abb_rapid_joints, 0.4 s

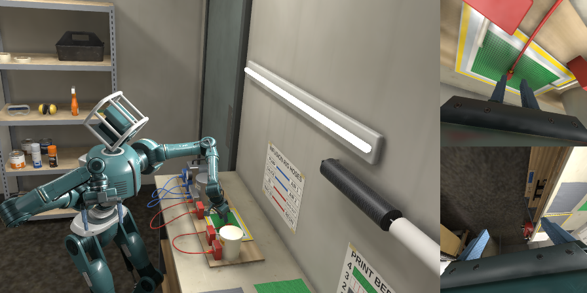R joints 157 78 -111 136 -77 112 -94, 306 -344 327, 39 -27 -88, 56 83 -1, 110. L joints 103 41 -117 102 78 -87 128, 486 273 78, 12 40 -91, -92 39 5, 29. Torso joints 383. Base. Camera 1167 -1177 1137, -42 82 -39, 88 48 7
T_ROB_R: MoveAbsJ [157.1,78.0,-110.9,135.9,-77.4,111.9,-93.8], vmax, fine, tool0;
T_ROB_R: g_MoveTo 110.0;
T_ROB_L: MoveAbsJ [103.3,40.6,-116.9,101.8,77.9,-87.4,128.0], vmax, fine, tool0;
T_ROB_L: g_MoveTo 28.5;
Set_torso [382.8];
Set_base [0.0,0.0,0.0];

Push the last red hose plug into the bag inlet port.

T_ROB_R: MoveAbsJ [157.1,78.1,-110.9,136.0,-77.5,111.8,-93.8], vmax, fine, tool0;
T_ROB_L: MoveAbsJ [100.6,41.4,-120.4,98.5,73.7,-80.3,120.6], vmax, fine, tool0;
Set_base [0.1,0.0,0.0];
